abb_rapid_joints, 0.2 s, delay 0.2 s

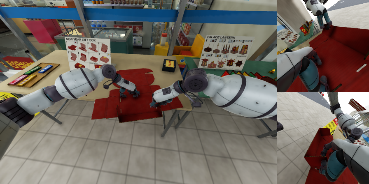R joints 85 62 -65 129 81 -56 -34, 554 -124 872, 24 0 -97, -1 100 0, 0, tips 27 52 131, 35 69 134, 9 56 78. L joints 88 44 -69 102 91 -63 -41, 667 64 801, 0 -1 -100, -2 100 -1, 28, tips 24 -24 133, 25 -92 134, 9 -54 93. Torso joints 396. Base. Head 0 48. Camera 224 0 1346, 67 0 -74, 0 -100 0
T_ROB_R: MoveAbsJ [85.1,61.9,-64.9,129.4,81.2,-56.4,-33.8], vmax, fine, tool0;
T_ROB_R: g_MoveTo 0.0;
T_ROB_R: Set_thumb [26.6,51.6,131.1];
T_ROB_R: Set_index [34.6,68.8,134.3];
T_ROB_R: Set_middle [8.7,56.2,78.2];
T_ROB_L: MoveAbsJ [88.5,43.7,-68.9,101.9,91.5,-62.9,-40.7], vmax, fine, tool0;
T_ROB_L: g_MoveTo 28.5;
T_ROB_L: Set_thumb [23.7,-24.2,133.0];
T_ROB_L: Set_index [24.6,-91.5,134.0];
T_ROB_L: Set_middle [8.8,-54.5,93.0];
Set_torso [396.2];
Set_base [0.0,0.0,0.0];
Set_head [0.0,47.9];

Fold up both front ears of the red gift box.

T_ROB_R: MoveAbsJ [82.7,61.1,-65.9,127.0,72.7,-50.9,-36.6], vmax, fine, tool0;
T_ROB_R: Set_thumb [25.8,63.0,124.9];
T_ROB_R: Set_index [29.8,56.3,127.1];
T_ROB_R: Set_middle [8.7,55.7,78.7];
T_ROB_L: MoveAbsJ [88.1,43.4,-69.4,101.5,91.0,-62.9,-41.1], vmax, fine, tool0;
T_ROB_L: g_MoveTo 30.7;
T_ROB_L: Set_thumb [24.3,-24.0,133.8];
T_ROB_L: Set_index [23.7,-94.4,137.0];
T_ROB_L: Set_middle [8.8,-54.6,92.5];
